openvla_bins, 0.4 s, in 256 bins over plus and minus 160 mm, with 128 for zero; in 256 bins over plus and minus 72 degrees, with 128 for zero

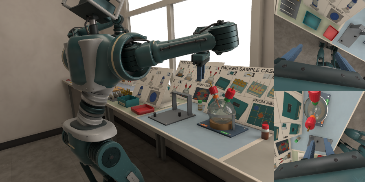R 310 -65 1042, 5 94 32, -55 30 -78, 30. L -98 -239 1355, 8 97 23, 71 10 -69, 110. Base. Camera 448, -9 -97 -23

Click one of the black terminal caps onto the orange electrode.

88 144 177 120 107 110 69 128 128 128 128 128 128 255 128 128 128
